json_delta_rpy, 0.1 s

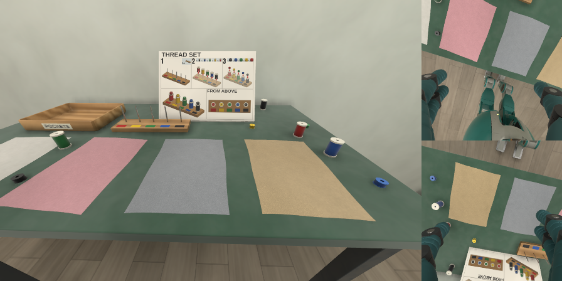R 430 -106 348, 0 0 -100, -29 96 0, 114, tips 0 -65 147, 12 65 148, -12 65 148. L 426 206 386, 0 0 -100, 29 -96 0, 114, tips 0 65 147, 12 -66 148, -12 -66 148. Base. Head 3 32. Camera 197 5 259, 85 5 -53, 5 -100 0

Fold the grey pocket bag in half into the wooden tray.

{"right": {"position": {"x": 2.5, "y": 6.1, "z": -10.5}, "rotation": {"roll": 0.2, "pitch": -0.2, "yaw": 3.7}, "grip": 0.92, "thumb": {"thumb_x": 0.0, "thumb_y": 1.9, "thumb_z": 0.5}, "index": {"index_x": 0.0, "index_y": -2.0, "index_z": 0.5}, "middle": {"middle_x": 0.0, "middle_y": -2.0, "middle_z": 0.5}}, "left": {"position": {"x": 2.6, "y": -2.8, "z": -12.7}, "rotation": {"roll": -0.2, "pitch": 0.0, "yaw": 3.6}, "grip": 0.92, "thumb": {"thumb_x": 0.0, "thumb_y": -1.9, "thumb_z": 0.0}, "index": {"index_x": 0.0, "index_y": 2.8, "index_z": 0.1}, "middle": {"middle_x": 0.0, "middle_y": 2.8, "middle_z": 0.1}}}
